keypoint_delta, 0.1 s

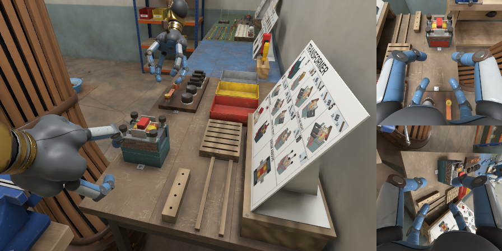R -203 336 355, 18 71 68, 81 -50 31, 90, tips 0 -55 178, 55 0 179, 0 55 178, -55 0 179. L -87 338 815, -17 71 -68, -81 -49 -32, 89, tips 0 55 179, 55 0 179, 0 -54 179, -54 0 179. Base. Camera 542, 0 58 82, 100 0 0

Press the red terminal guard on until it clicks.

R500500500497503498504498501t500500500i500500500m500500500r500500500 L502501505503500500495497495t500500500i500500500m500500500r500500500 B500500500
